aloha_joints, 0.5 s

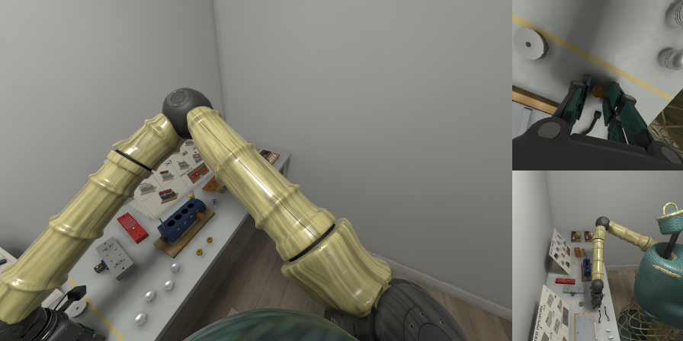R joints 112 -7 69 114 -78 -61 -15, 415 271 24, 0 -1 -100, -78 -63 1, 31. Torso joints 560. Base. Camera 124 -46 622, 68 -43 -60, -53 -85 0
[1.949, -0.115, 1.204, 1.996, -1.359, -1.066, -0.270, 0.28, 0.560, 0.000, 0.000, 0.000]

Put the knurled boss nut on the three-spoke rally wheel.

[1.944, -0.118, 1.195, 1.995, -1.367, -1.059, -0.267, 0.28, 0.559, 0.000, 0.000, 0.000]
